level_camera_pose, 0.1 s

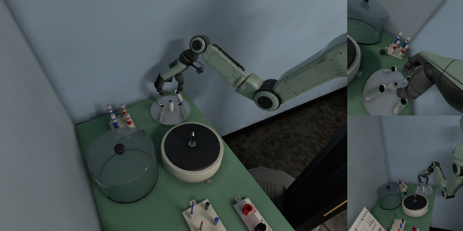R -29 735 788, -3 100 -1, -99 -3 -11, 56, tips 20 18 149, 31 92 150, 8 93 150, -14 48 80. Base. Camera 1669, -1 76 65, 100 2 0
R493684447497600499401497489056t500500500i500500500m500500500r500500500 B500500500

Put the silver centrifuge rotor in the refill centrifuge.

R493687447497600500401497489041t500507499i500496499m500497499r500500498
